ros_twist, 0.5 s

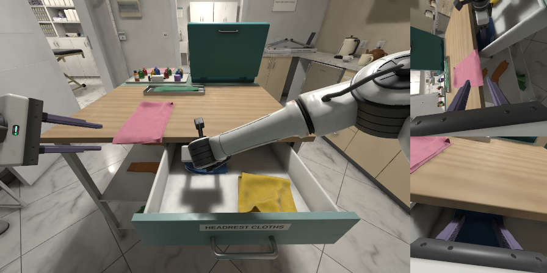R 616 4 723, 75 1 -67, 1 -100 0, 80. L 506 303 882, 72 -37 -59, -63 -1 -77, 50. Base. Head 0 34. Camera 159 0 1119, 83 0 -56, 0 -100 0

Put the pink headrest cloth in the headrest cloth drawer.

right_twist: {linear: {x: -0.151, y: 0.005, z: 0.109}, angular: {x: -0.13, y: -0.01, z: 0.12}}
right_gripper: {position: 0.070}
left_twist: {linear: {x: 0.009, y: -0.001, z: -0.016}, angular: {x: 0.00, y: -0.07, z: 0.00}}
left_gripper: {position: 0.050}
cmd_vel: {linear: {x: 0.000, y: 0.000}, angular: {z: 0.000}}
head: {pan: 0.00, tilt: 0.00}
